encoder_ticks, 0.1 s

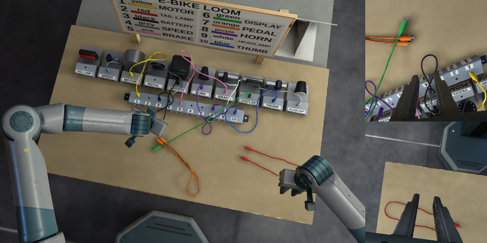R joints 93 70 -94 119 98 -95 49, 449 -401 1031, -18 0 -98, 0 100 0, 28. L joints 98 29 -117 109 71 -60 70, 630 107 941, 29 -7 -95, 29 96 2, 28. Torso joints 774. Base. Camera 340 -67 2308, 22 5 -98, 19 -98 -1
3108,2849,977,3404,3164,968,2607,28,3160,2376,718,3287,2850,1368,2843,28,774,0,0,2048

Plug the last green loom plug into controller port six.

3107,2849,976,3404,3163,969,2607,28,3152,2291,741,3122,3139,1267,2542,28,775,0,0,2048
